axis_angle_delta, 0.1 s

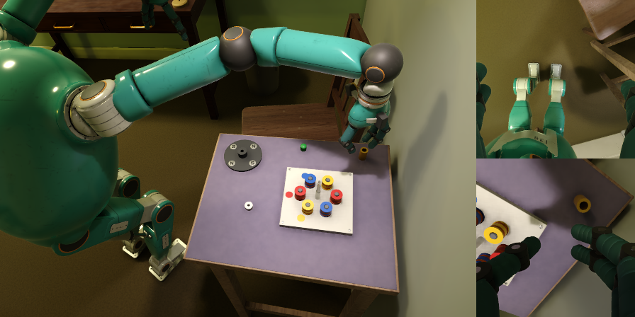R 404 -717 106, -1 -1 -100, 87 -49 -1, 30, tips 0 -24 146, 12 23 147, -12 23 147. L 432 -77 208, 0 0 -100, 0 -100 0, 126, tips 0 75 145, 12 -74 147, -12 -74 147. Base. Camera -117 -849 768, 41 43 -80, 59 -79 -13

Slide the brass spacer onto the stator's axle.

right position: 3.5 0.0 -2.3; rotation: 0.02 -0.11 0.99 4.5; gripper: 2.9; thumb: 0.0 0.0 0.0; index: 0.0 -0.1 0.0; middle: 0.0 0.0 0.0
left position: 0.0 0.0 0.0
base: 0.0 0.0 0.0
